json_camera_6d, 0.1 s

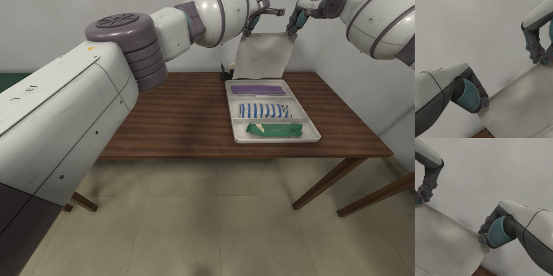R 392 -505 743, -7 20 98, -9 -98 19, 0, tips 22 49 154, 31 64 155, 6 60 154. L 190 -501 739, 5 20 98, -9 98 -20, 0, tips 21 -46 153, 26 -61 154, 6 -58 153. Base. Head 0 49. Camera 1322, 0 -66 -75
{"right": {"position": [0.392, -0.505, 0.743], "rotation": [-0.993, 0.077, -0.085, -0.093, -0.977, 0.191], "gripper": 0.000, "thumb": [0.022, 0.049, 0.154], "index": [0.031, 0.064, 0.155], "middle": [0.006, 0.060, 0.154]}, "left": {"position": [0.190, -0.501, 0.739], "rotation": [0.995, 0.077, -0.069, -0.089, 0.976, -0.196], "gripper": 0.000, "thumb": [0.021, -0.046, 0.153], "index": [0.026, -0.061, 0.154], "middle": [0.006, -0.058, 0.153]}, "base": [0.000, 0.000, 0.000], "head": [0.003, 0.849]}

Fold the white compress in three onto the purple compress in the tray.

{"right": {"position": [0.391, -0.505, 0.742], "rotation": [-0.994, 0.078, -0.083, -0.093, -0.977, 0.190], "gripper": 0.000, "thumb": [0.022, 0.061, 0.150], "index": [0.030, 0.054, 0.152], "middle": [0.006, 0.057, 0.153]}, "left": {"position": [0.189, -0.501, 0.738], "rotation": [0.995, 0.077, -0.068, -0.089, 0.977, -0.196], "gripper": 0.000, "thumb": [0.024, -0.069, 0.145], "index": [0.029, -0.044, 0.147], "middle": [0.006, -0.053, 0.151]}, "base": [0.000, 0.000, 0.000], "head": [0.004, 0.848]}
